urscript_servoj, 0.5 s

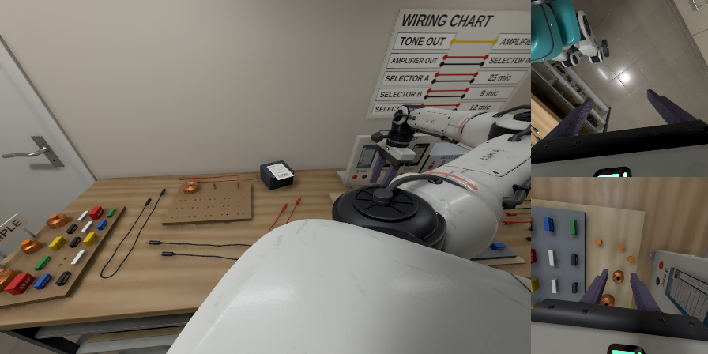R joints 75 134 -93 69 -75 81 -94, -44 -756 946, 1 1 -100, 45 -89 0, 52. L joints 144 77 -102 126 125 -115 55, 270 330 1142, 0 0 -100, 0 100 0, 128. Torso joints 371. Base. Head -64 35. Camera 108 -79 1358, 36 -74 -57, -90 -44 0
servoj([1.3122, 2.3422, -1.6232, 1.1989, -1.3018, 1.4216, -1.6370]) # right
rq_move(151) # right
servoj([2.5149, 1.3515, -1.7822, 2.1933, 2.1864, -2.0093, 0.9614]) # left
rq_move(0) # left
set_torso([0.371])
set_base([0.000, 0.000, 0.0000])
set_head([-1.1205, 0.6072])

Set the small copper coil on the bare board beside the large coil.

servoj([1.3756, 2.3079, -1.7194, 1.0876, -1.3130, 1.3753, -1.7640]) # right
set_base([0.000, 0.000, 0.0002])
set_head([-1.1195, 0.6074])
